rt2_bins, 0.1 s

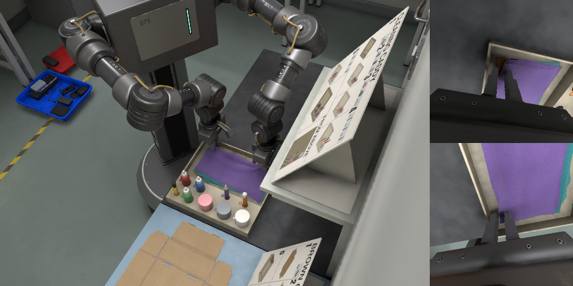R 372 18 39, 0 0 -100, 57 -82 0, 13. L 538 130 41, 0 0 -100, 57 -82 0, 14. Base. Camera 1223 -305 1253, -56 22 -80, 45 89 -8

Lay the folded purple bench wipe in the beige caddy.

0 128 127 133 128 128 128 224 129 127 133 128 128 128 222 128 128 128
